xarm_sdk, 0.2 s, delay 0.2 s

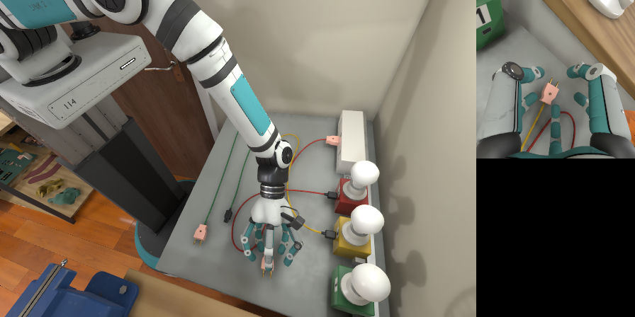R 672 -73 63, 25 -70 -67, -96 -13 -23, 70, tips 0 -43 146, 41 -13 147, 25 35 147, -25 35 146, -41 -13 146. Camera 743 -192 633, -40 48 -78, 86 48 -15
arm.set_servo_cartesian([671.9, -73.5, 63.4, -161.2, -45.2, -95.8])
arm.set_gripper_position(376)
arm.move_thumb(0.0, -42.7, 146.5)
arm.move_index(40.9, -13.2, 146.5)
arm.move_middle(25.3, 34.9, 146.5)
arm.move_ring(-25.2, 34.9, 146.4)
arm.move_little(-40.9, -13.4, 146.5)

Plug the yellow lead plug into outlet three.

arm.set_servo_cartesian([670.0, -82.8, 54.5, -161.1, -45.2, -95.7])
arm.set_gripper_position(375)
arm.move_thumb(0.0, -42.8, 146.5)
arm.move_index(40.9, -13.4, 146.5)
arm.move_middle(25.4, 34.9, 146.5)
arm.move_ring(-25.0, 34.5, 146.3)
arm.move_little(-40.6, -12.7, 146.4)
